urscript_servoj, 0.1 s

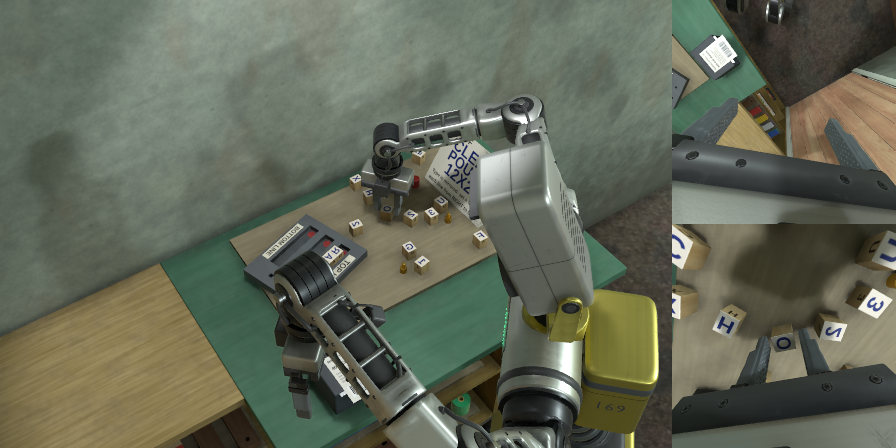R joints 108 79 -122 91 -87 76 109, 399 -480 46, 0 -1 -100, -99 15 0, 37. L joints -21 144 55 82 139 -110 37, 372 233 448, 0 0 -100, 0 100 0, 110. Torso joints 382. Base. Camera 160 836 1453, 18 -65 -74, -97 -23 -4
servoj([1.8763, 1.3815, -2.1280, 1.5925, -1.5227, 1.3181, 1.9072]) # right
rq_move(170) # right
servoj([-0.3742, 2.5136, 0.9549, 1.4273, 2.4306, -1.9173, 0.6510]) # left
rq_move(0) # left
set_torso([0.382])
set_base([0.000, 0.000, 0.0000])

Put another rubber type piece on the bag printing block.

servoj([1.8635, 1.3790, -2.1310, 1.5900, -1.5245, 1.3010, 1.9079]) # right
set_base([0.000, 0.000, -0.0003])
